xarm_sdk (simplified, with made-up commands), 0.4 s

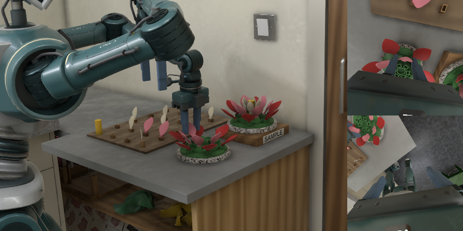R 322 -145 1148, 0 0 -100, 0 -100 0, 110. L 500 63 935, -1 6 -100, 94 34 1, 36. Base. Camera -133 -1489 1472, 34 90 -28, 93 -37 -6
right.set_servo_cartesian([321.6, -144.6, 1147.9, -179.9, 0.1, -0.1])
right.set_gripper_position(850)
left.set_servo_cartesian([499.8, 62.7, 935.2, 179.6, -3.4, 109.8])
left.set_gripper_position(279)
base.move(0.0, 0.0, 0.0)

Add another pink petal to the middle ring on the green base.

right.set_servo_cartesian([321.6, -144.5, 1148.0, -179.9, 0.1, -0.1])
left.set_servo_cartesian([499.8, 62.7, 932.4, 179.5, -3.4, 109.8])
left.set_gripper_position(356)
